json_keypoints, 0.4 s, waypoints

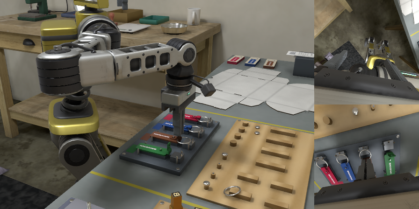R 210 -412 51, 0 0 -100, -67 -74 0, 3. L 180 214 302, 0 0 -100, 0 -100 0, 110. Base. Camera -52 -1162 457, 24 89 -39, 96 -26 0
{"right": {"points": [209.7, -412.0, 170.9, 217.7, -403.7, 50.9, 202.2, -420.7, 50.9]}, "left": {"points": [180.0, 214.1, 422.4, 180.0, 149.0, 302.4, 179.9, 279.0, 302.4]}, "base": [0.0, 0.0, 0.000]}

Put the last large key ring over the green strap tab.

{"right": {"points": [223.2, -472.9, 198.5, 246.4, -448.0, 78.6, 200.7, -498.0, 78.5]}, "left": {"points": [179.9, 214.2, 422.6, 179.9, 149.2, 302.6, 179.9, 279.2, 302.6]}}
